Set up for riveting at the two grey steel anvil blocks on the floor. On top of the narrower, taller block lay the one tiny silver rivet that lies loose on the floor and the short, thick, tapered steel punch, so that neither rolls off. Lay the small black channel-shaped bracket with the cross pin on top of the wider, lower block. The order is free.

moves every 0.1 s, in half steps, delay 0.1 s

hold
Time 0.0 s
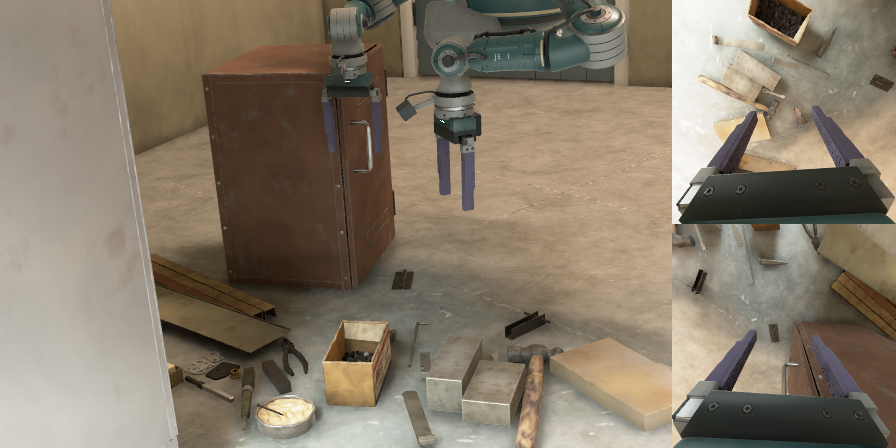C520 R498633710500600499406501535080e512573764 L538639645498600500469500595080e593574633

R500504500 L500504500
R500514500e500514500 L500512500e500512500
R500520500e500520500 L500520500e500520500
R500516500e500518500 L500516500e500518500
hold
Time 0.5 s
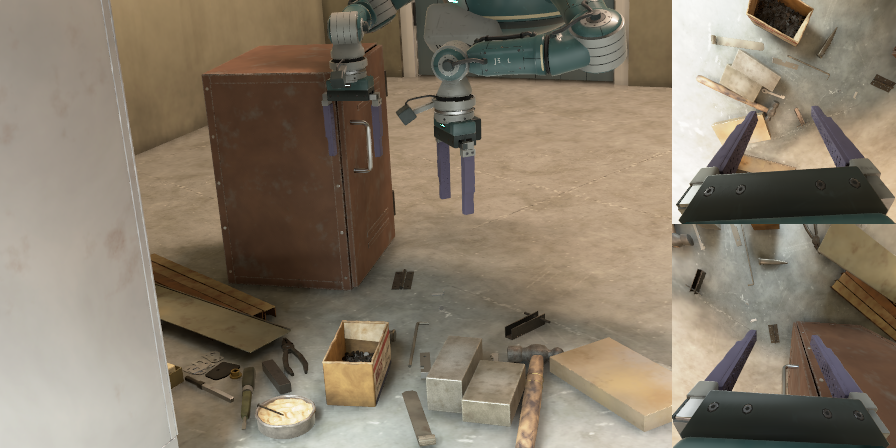C520 R498636710500600499406501535080e512576764 L538642645498600500469500595080e593576633

hold
hold
hold
L501504498494500504494
L503510499486498509487
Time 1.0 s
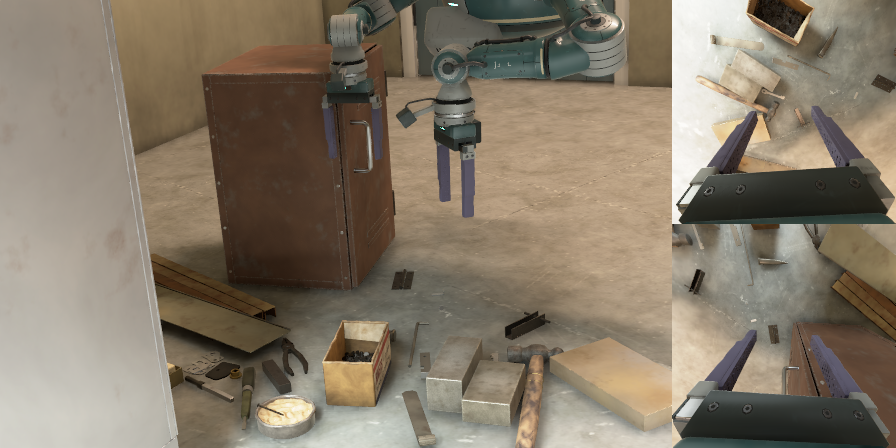C520 R498636710500600499406501535080e512576764 L538642645498600499469500595080e593577633

L510528506476496517500
L518546515472492523481
L528564526475490527500
L537576532479488526483
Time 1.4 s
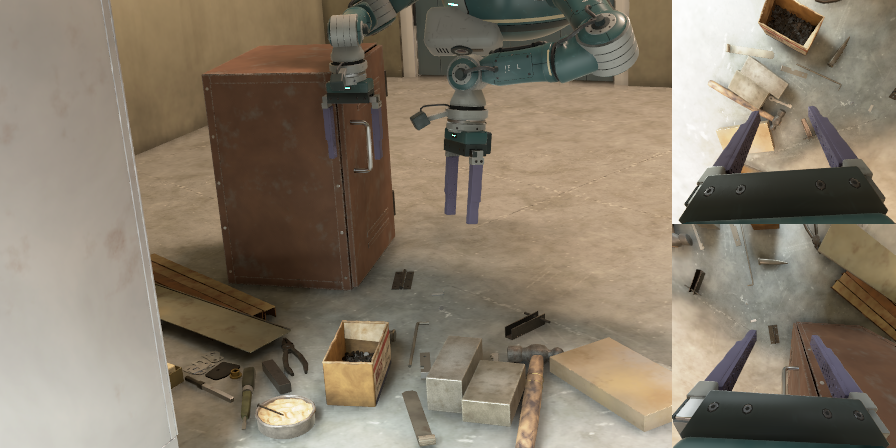C520 R498636710500600499406501535080e512576764 L540647645489598485466510594071e597577634

L544582536484488526500
L548582538486486525494
L554584538489486524500
L556584539491484522494
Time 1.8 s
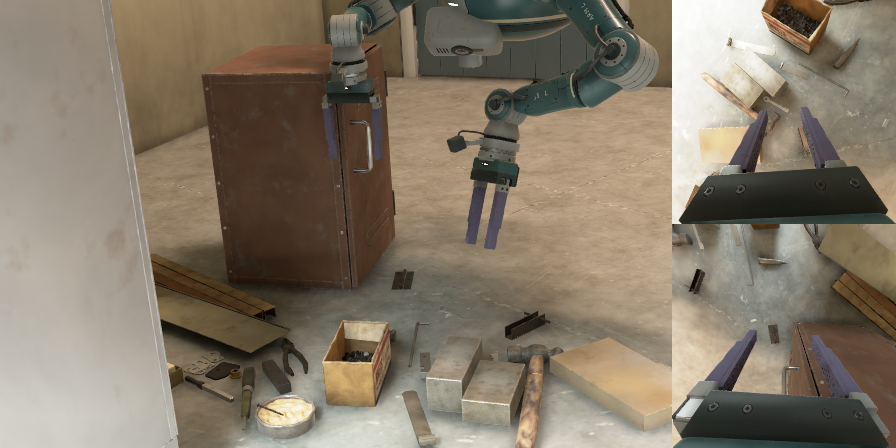C520 R498636710500600499406501535080e512576764 L549665653473592471454514588048e606585640

L559586542494484521500
L560586545496486522500
L559588547498486523500
L555586547498488521500
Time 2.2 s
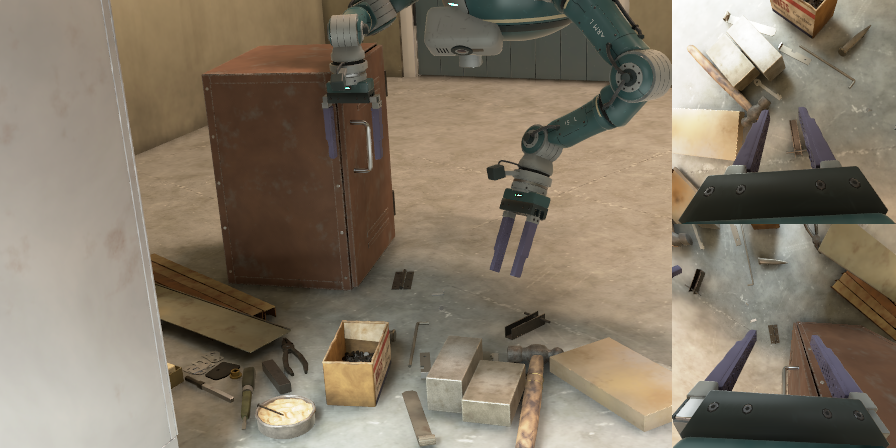C520 R498636710500600499406501535080e512576764 L561682662463586464444510582042e616595654

L545578543502490518500
L534566535503494514497
L519546518503496510500
L508530507502498507500
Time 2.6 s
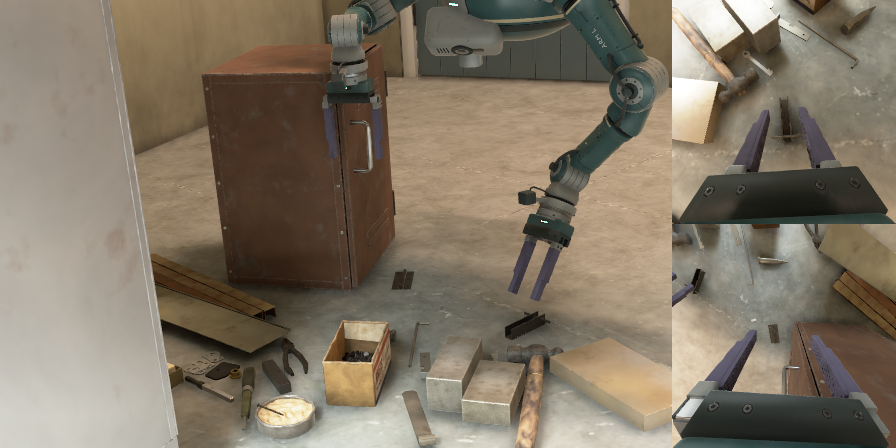C520 R499636710500600499406501535080e512576764 L570697670456581463438502578041e620602669

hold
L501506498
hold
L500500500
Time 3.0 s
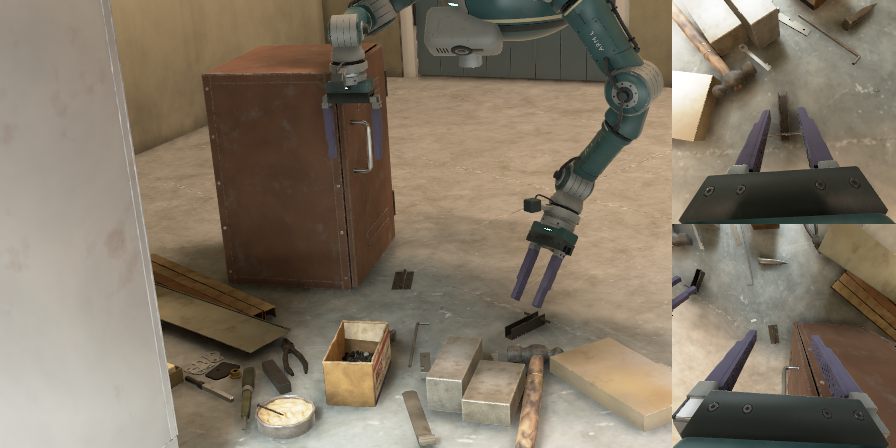C520 R498636710500600499406501535080e512576764 L570700670454580463438500578039e618604672

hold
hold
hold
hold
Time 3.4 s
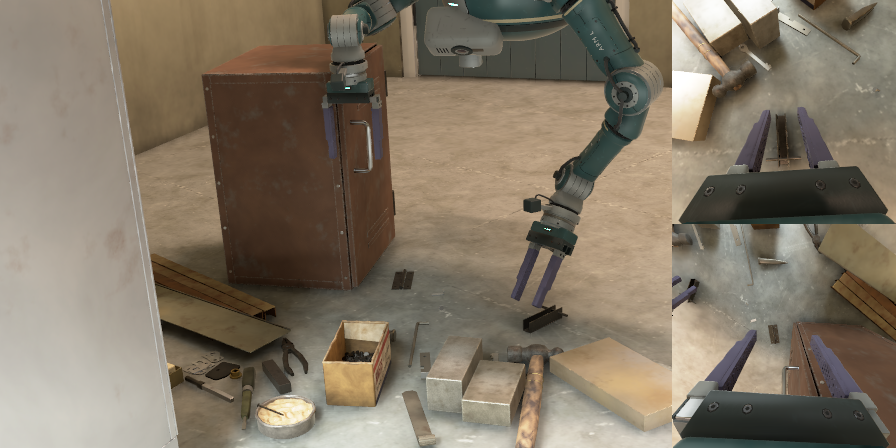C520 R498636710500600499406501535080e512576764 L570700671454581463437500578039e618604672

hold
L501510498
L499520497500502500500
L497534497
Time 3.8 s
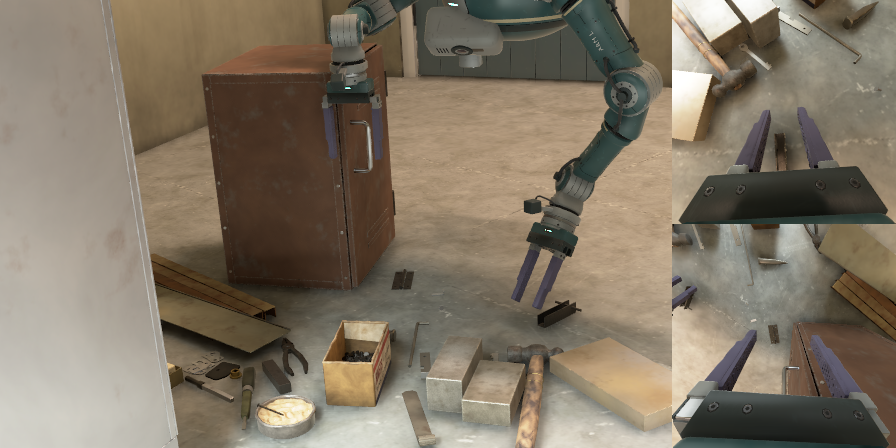C520 R498636710500600499406501535080e512576764 L570700670454581463438500578039e618604673

L495542496
L495542496
L497532497
L499522497
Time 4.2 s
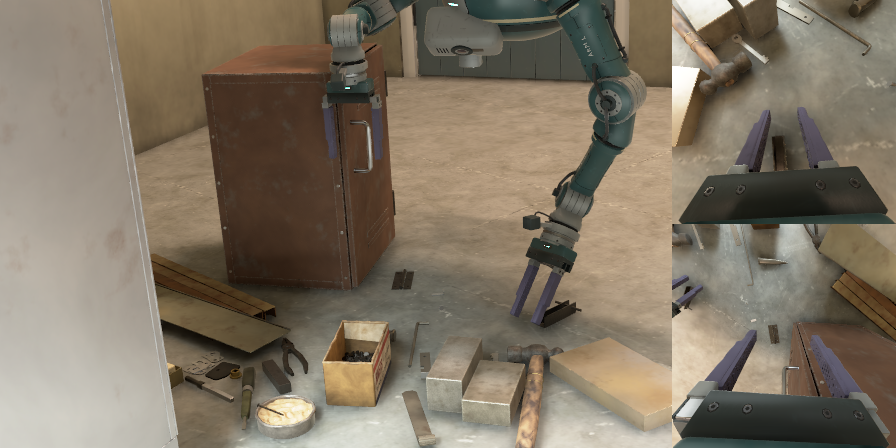C520 R498636710500600499406500535080e512576764 L569708670453580463438500579039e612608676

L500516500
hold
L498504499
hold
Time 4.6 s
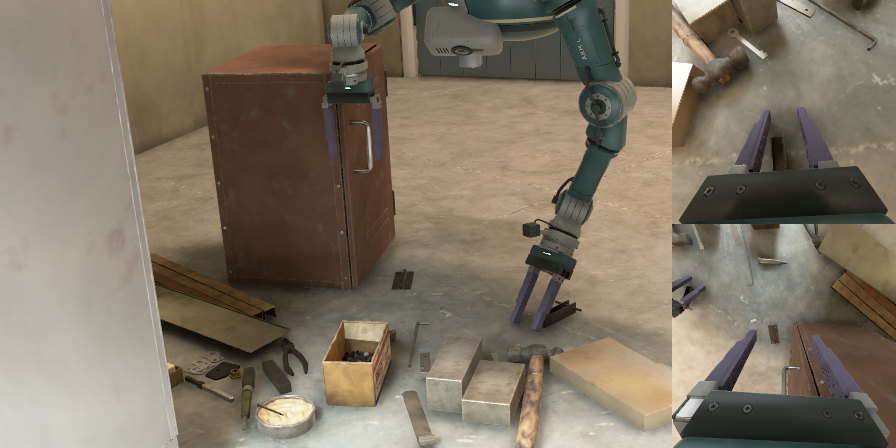C520 R498636710500600499406501535080e512576764 L569711669453581463438500579039e609610678

L501500498500500500461
hold
hold
hold
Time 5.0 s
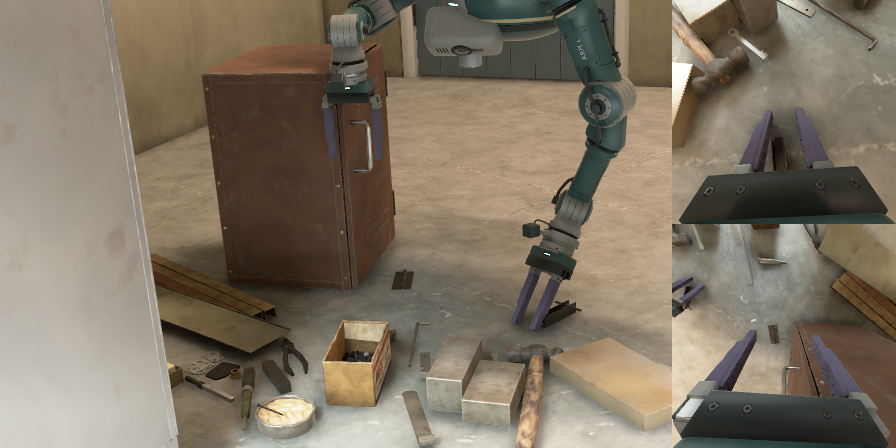C520 R498636710500600499406501535080e512576764 L569711669453581463438500579029e609610678

hold
hold
hold
hold
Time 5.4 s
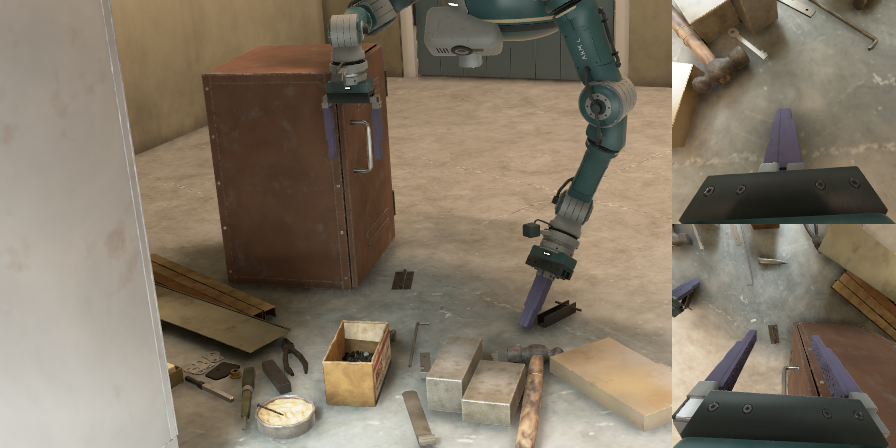C520 R498636710500600499406501535080e512576764 L569711669453581463438500579000e609610678

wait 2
L499492502
L501482503500500500516
L505468504
L512456509499502502532
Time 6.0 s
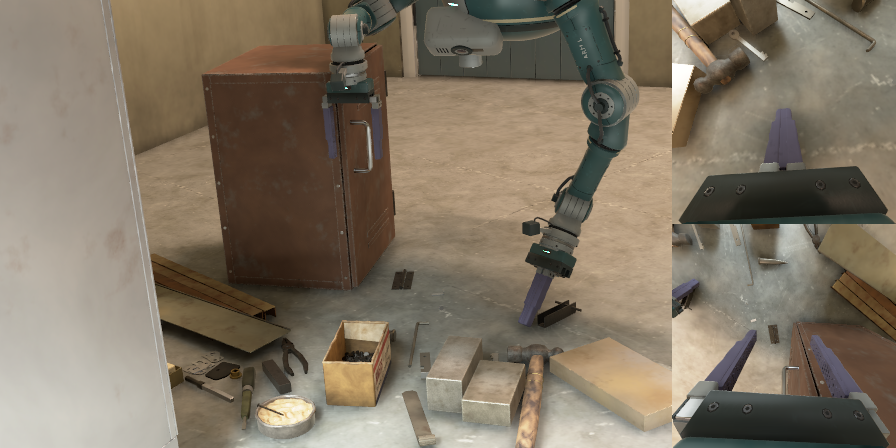C520 R498636710500600499406501535080e512576764 L569710669454581463438500579000e610609677

L539458526497502501500
L567466543497500501539
L578474548499498502500
L570478540502498501500
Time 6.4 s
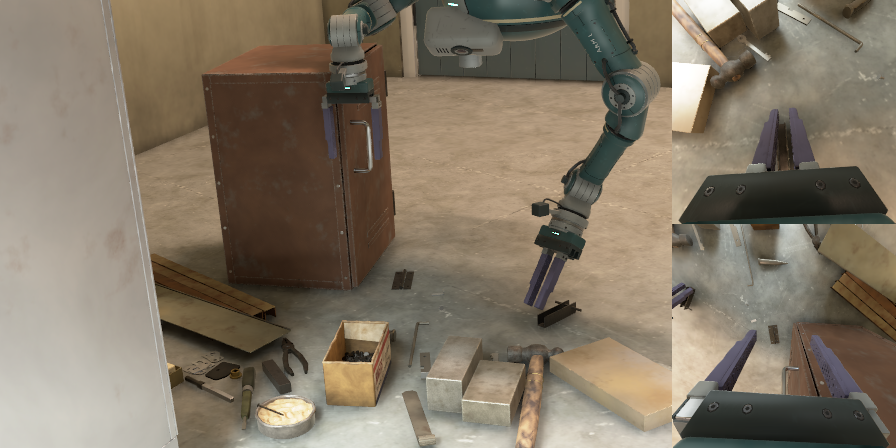C520 R498636710500600499406501535080e512576764 L576702674453580463439501579019e619604676

L548490525502498501500
L525500514
hold
hold
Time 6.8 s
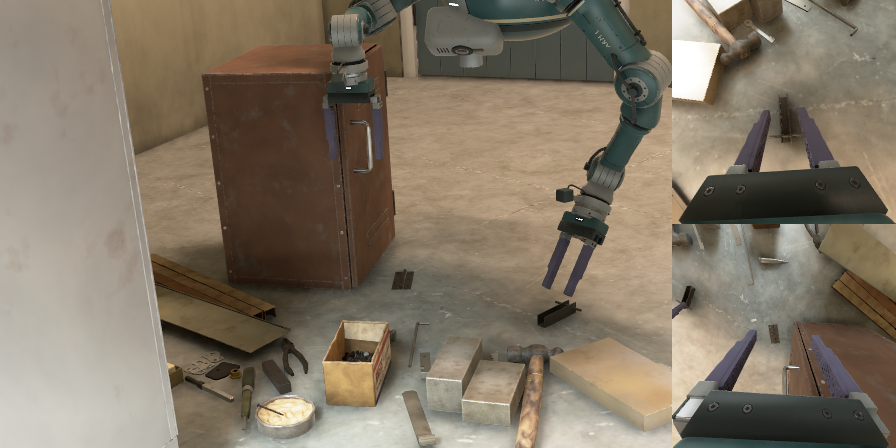C520 R499636710500600499406501535080e512576764 L586699680453580463438500578040e624602678

hold
hold
hold
hold
hold
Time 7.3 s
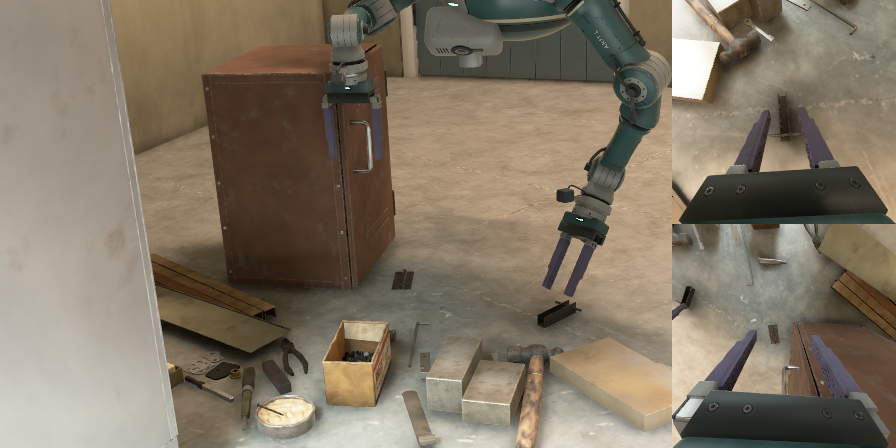C520 R498636710500600499406501535080e512576764 L586700680453580463438500578040e624602678

L498510499
L499522497
L498536495
L496544494500498500500
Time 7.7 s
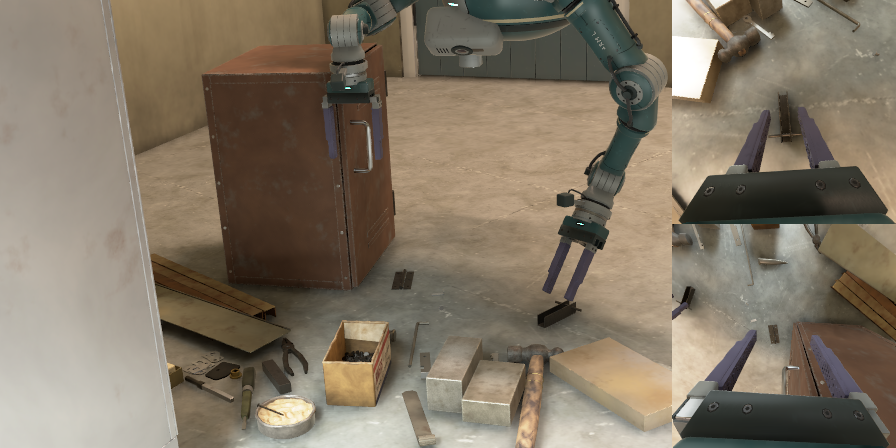C520 R498636710500600499406501535080e512576764 L586702679453580463438500578040e622603679

L495542496
L494532498
L496522499
L499516497
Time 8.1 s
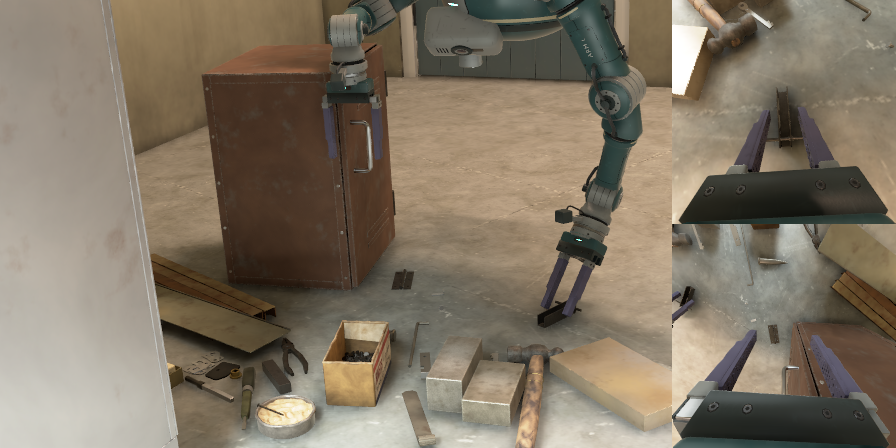C520 R498636710500600499406500535080e512576764 L585710679453580462437500578040e615608684

hold
hold
hold
L500500500501500498460
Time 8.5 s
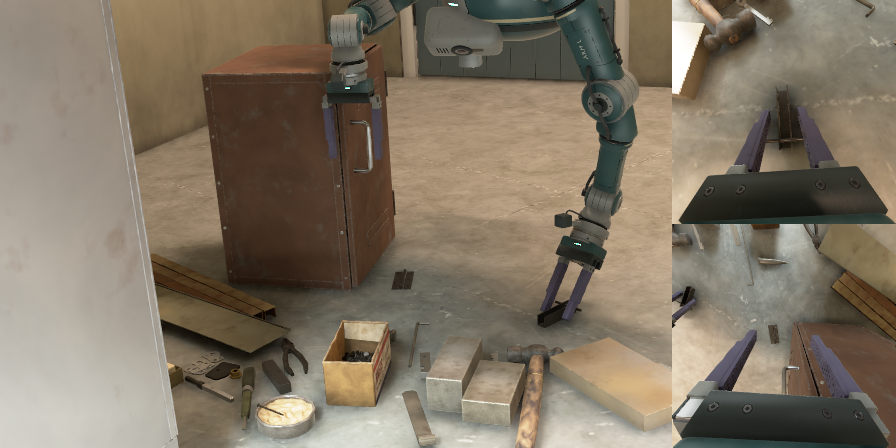C520 R498636710500600499406501535080e512576764 L585711678453580462437500578040e612610686

hold
hold
hold
hold
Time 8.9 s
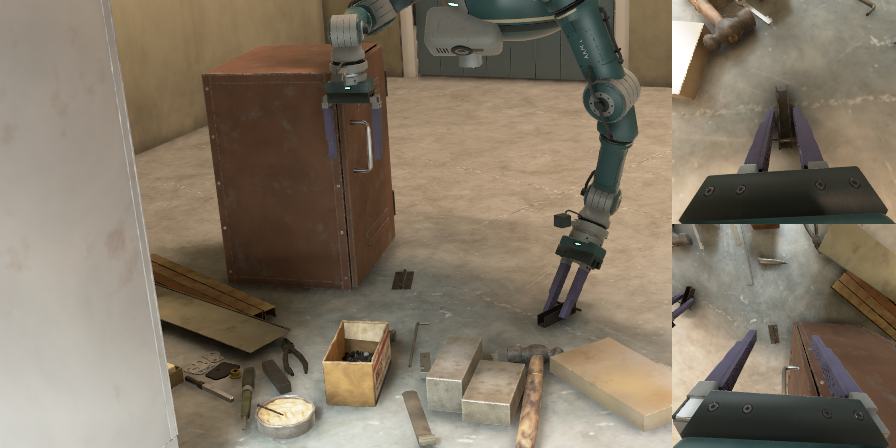C520 R498636710500600499406501535080e512576764 L585711678454581463437500578021e612609685

hold
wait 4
L500494500
L501486498499500502500
L494468487497498503500
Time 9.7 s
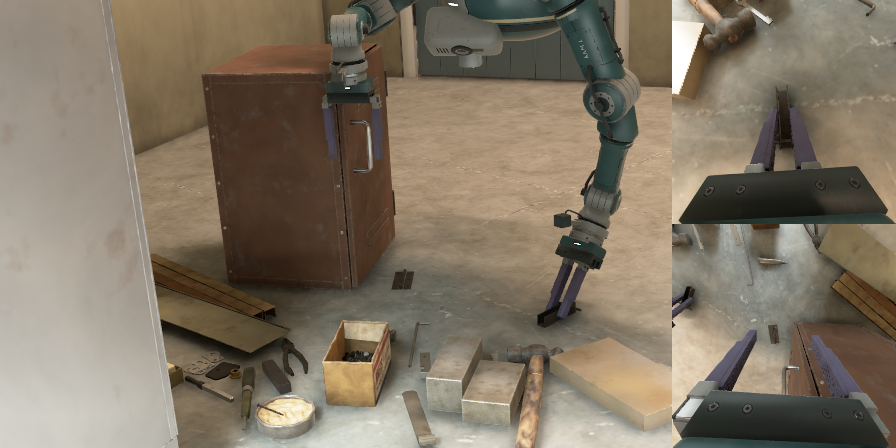C520 R498636710500600499406501535080e512576764 L585711679454581463437500578017e613609685

L482452469497494503500
L463448436497490503500
L443452403496488505500
L431462385496486505500
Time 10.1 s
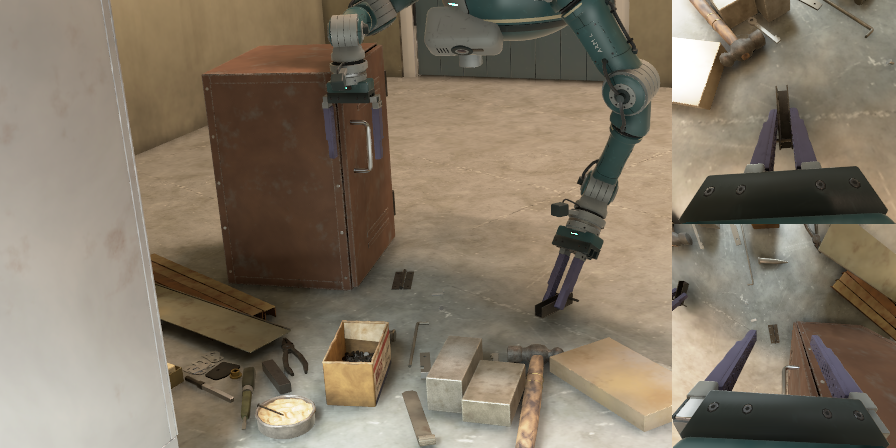C520 R499636710500600499406501535080e512576764 L582703673455579460434501575017e620605678

L429472380499486504500
L431480381499486502500
L431484379499484502500
L434488378500482500500
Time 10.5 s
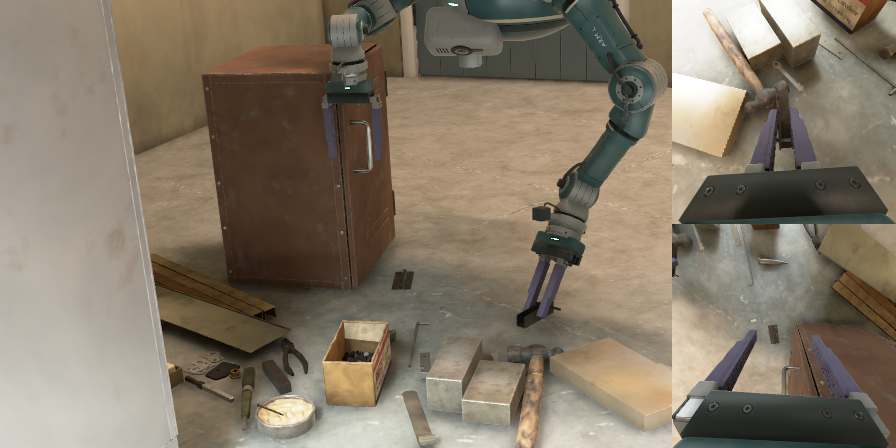C520 R498636710500600499406500535080e512576764 L569697650457578454427500569017e618601665

L436490378500482500500
R500500500 L436490378503482499500
L436492383503480499500
L443502394503476497500
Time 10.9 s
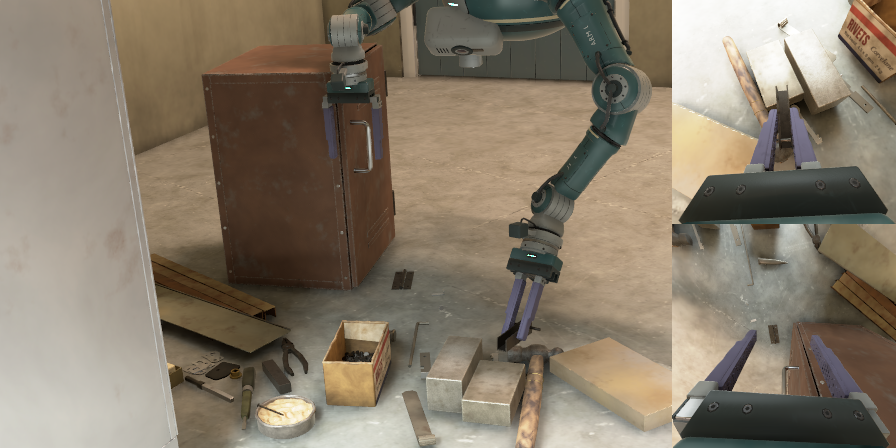C520 R498636710500600499406500535080e512576764 L556696626463578450420500560017e607601656

L453514415503476497500
L472522451503482499500
L488528480503490499500
L501526498
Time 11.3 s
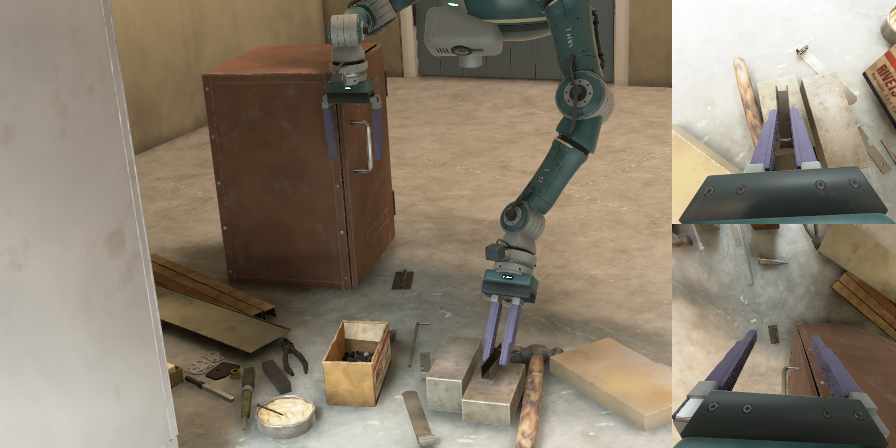C520 R498636710500600499406500535080e512576764 L546697608471580447412500547017e592604654

L503520503
hold
L500504500
hold
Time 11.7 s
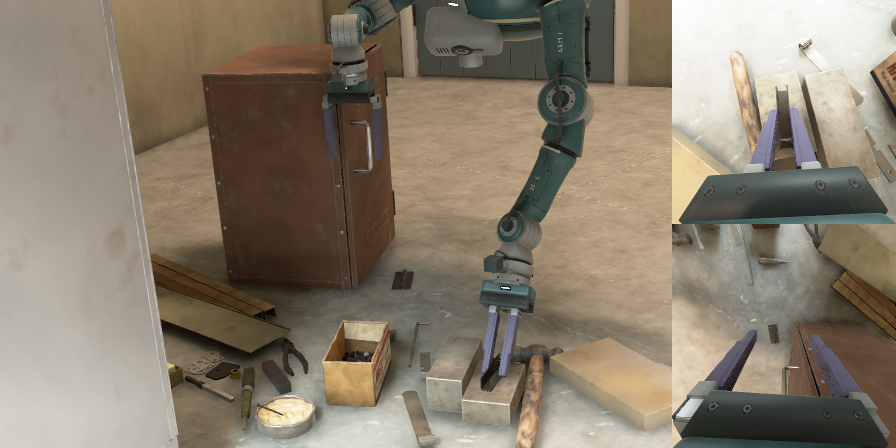C520 R499636710500600499406501535080e512576764 L546701608472580447411500546017e586606658

hold
hold
L502502501500500500515
hold
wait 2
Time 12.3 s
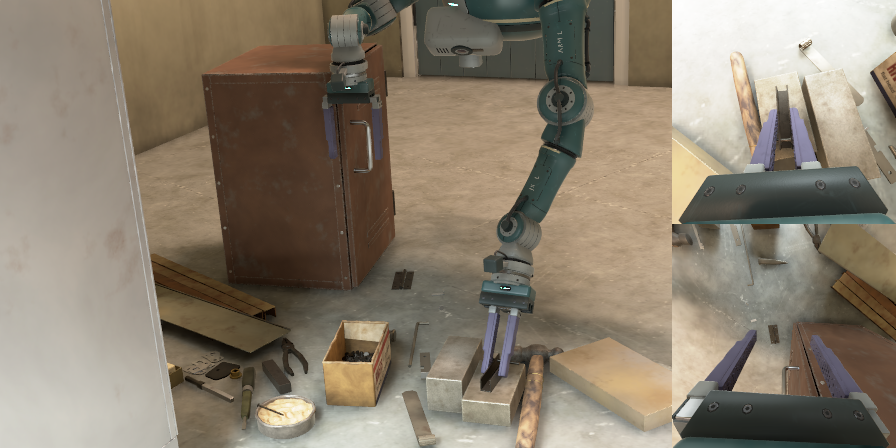C520 R498636710500600499406501535080e512576764 L546701608472580447411500546017e586606658

hold
hold
L498496499
L500490500
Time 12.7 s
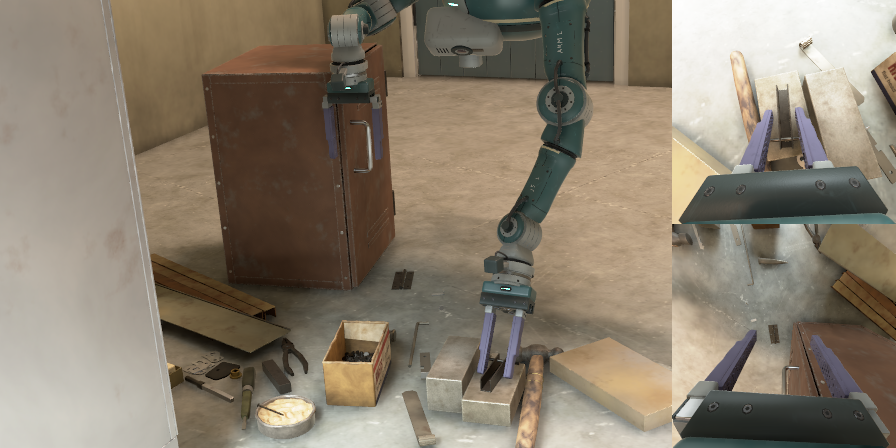C520 R499636710500600499406501535080e512576764 L547701608472580447411500546032e586606658

L502480501500500500505
L503466503
L489460524497510497517
L464462555492526493500
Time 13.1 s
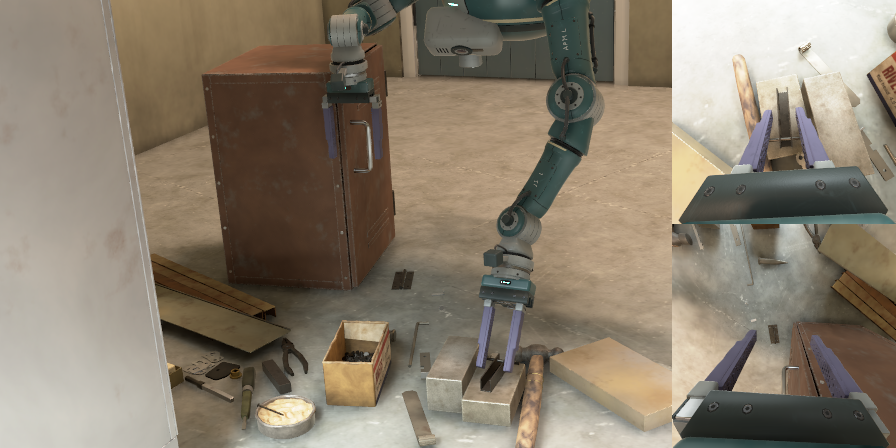C520 R498636710500600499406501535080e512576764 L546699608472580447411500546034e591604654

L438474583493540491515
L420488600495544492500
L416498607497546492515
L417502609498546493500
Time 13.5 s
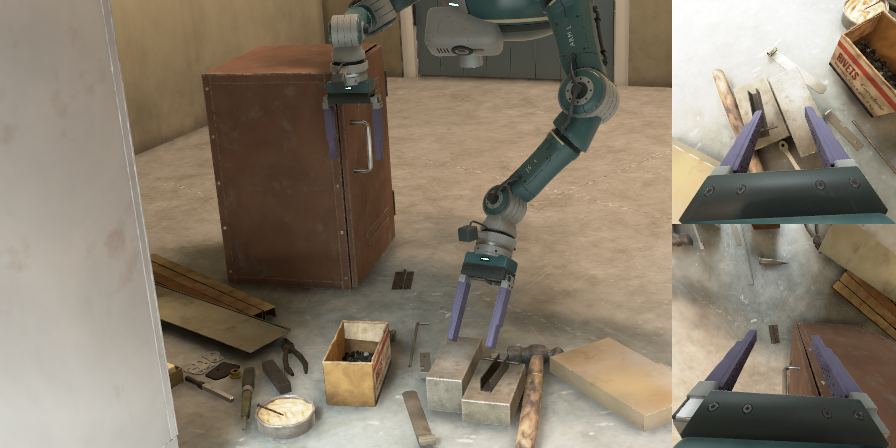C520 R499636710500600499406501535080e512576764 L539692620467580450421506561061e593602652

L419502608498546493510
L421504609500546494500
L430506602503544493500
L440510588504542491500
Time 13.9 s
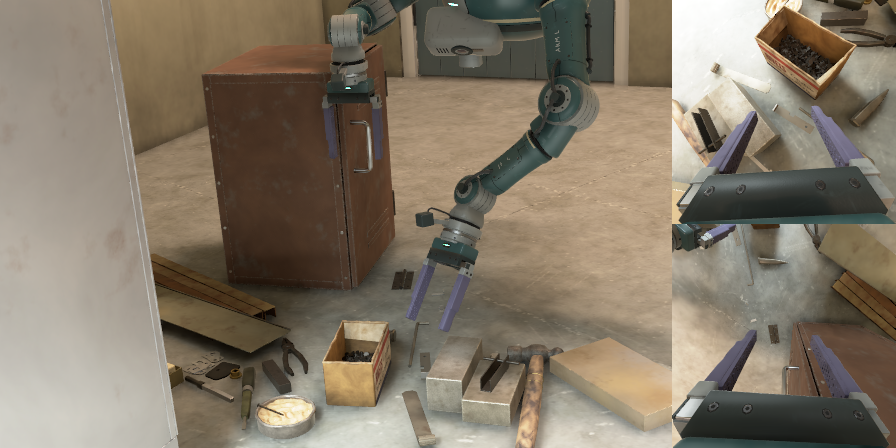C520 R499636710500600499406500535080e512576764 L521693644456581462447511584080e586605657

L458514565504536491500
L475516537503526493500
L490514515504516495500
hold
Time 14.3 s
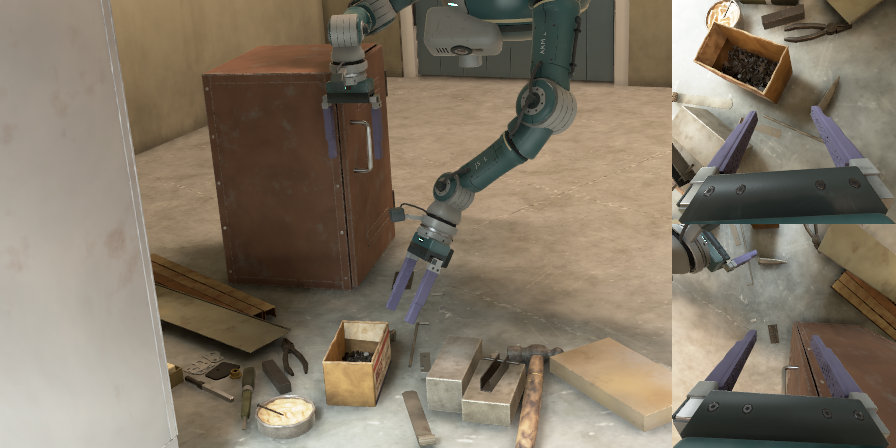C520 R498636710500600499406500535080e512576764 L511695657453584475470512595080e578606660

hold
L500500500500500500500
L500500500
hold
hold
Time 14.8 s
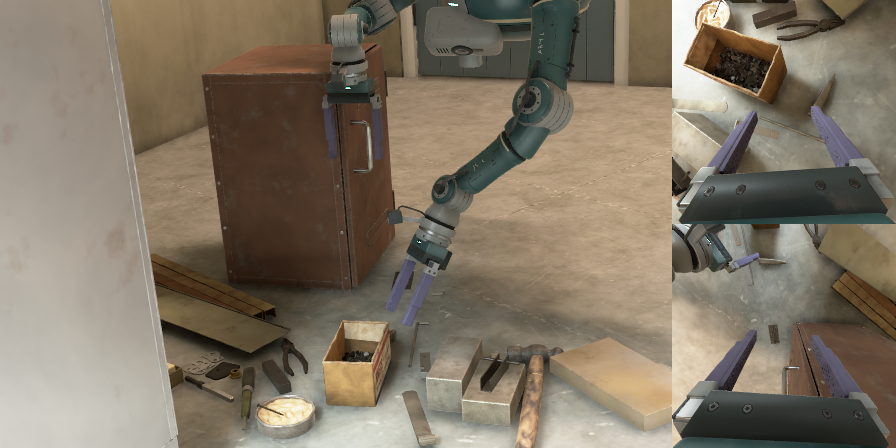C520 R498636710500600499406501535080e512576764 L511696658453585477473511596080e577606660

L500514500504500501500
L499530502508498501500
L497544503510498502500
L496546505510498502500
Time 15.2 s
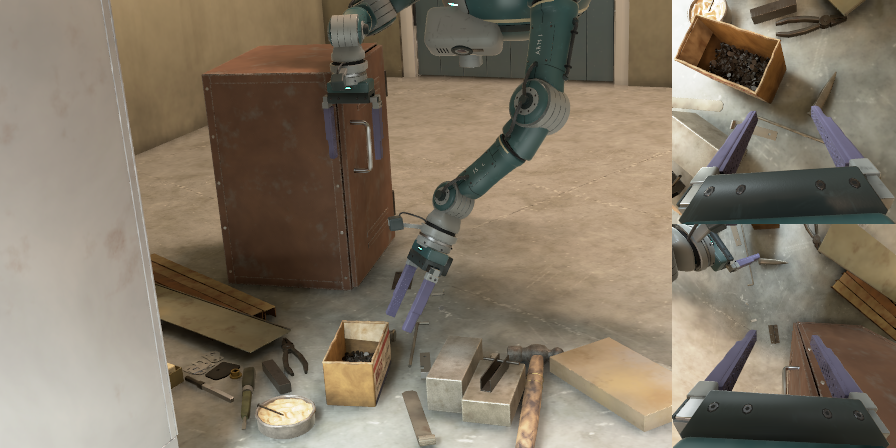C520 R499636710500600499406501535080e512576764 L511700658453586480473508596080e576607662

L499538504
L501526503
L512514502
L520506504
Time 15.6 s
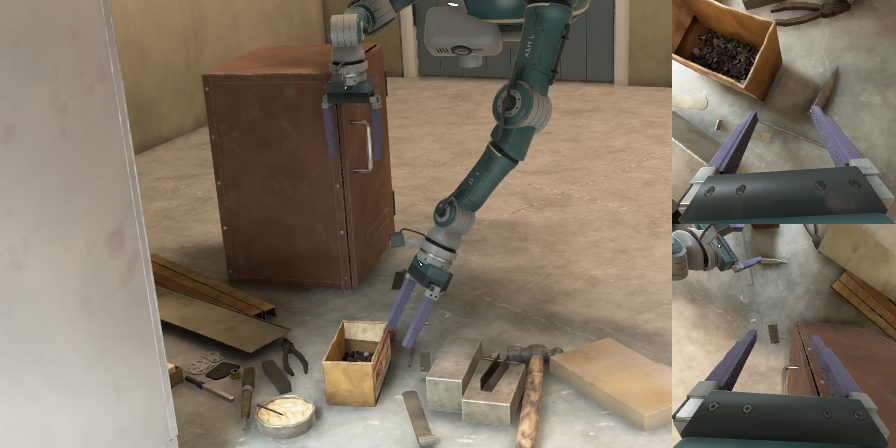C520 R498636710500600499406500535080e512576764 L510706659452586482472504596080e570608670

L532504506
L541504510
L542502512
L537500510
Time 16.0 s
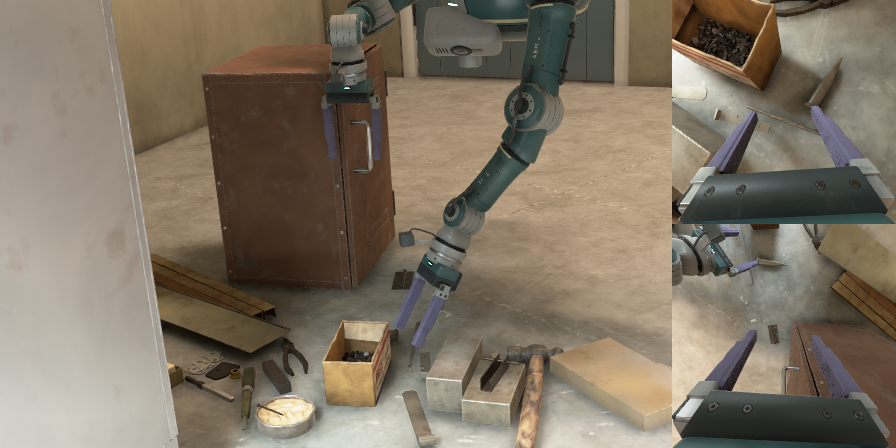C520 R498636710500600499406501535080e512576764 L516707660452586482472504596080e575609668

L526500506
L518498505
L509486504
L503476508500502500488
